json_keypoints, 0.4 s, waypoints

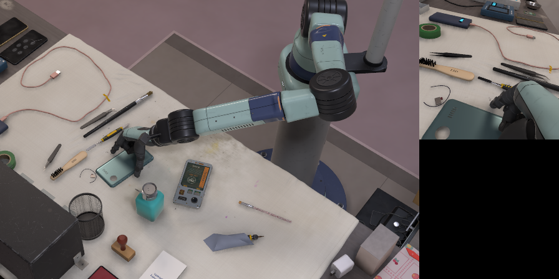R 604 293 15, 37 25 -90, 59 -81 2, 60, tips 15 -5 124, 15 97 126, 6 44 74, -10 40 66, -21 39 60. Camera 590 1421 1574, -11 -60 -79, -99 12 5
{"arm": {"points": [559.9, 263.9, 122.5, 580.2, 326.0, 14.1, 627.5, 260.9, 15.5], "thumb": [15.3, -5.2, 124.2], "index": [14.9, 97.0, 126.3], "middle": [6.0, 43.6, 74.3], "ring": [-10.0, 39.9, 66.0], "little": [-21.5, 38.9, 59.7]}}

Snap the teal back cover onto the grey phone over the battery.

{"arm": {"points": [559.8, 263.9, 121.5, 585.0, 319.3, 13.2, 622.6, 267.6, 14.4], "thumb": [14.4, 7.7, 124.2], "index": [14.9, 90.0, 125.3], "middle": [6.0, 43.6, 74.2], "ring": [-10.1, 40.1, 65.9], "little": [-20.6, 38.8, 59.9]}}
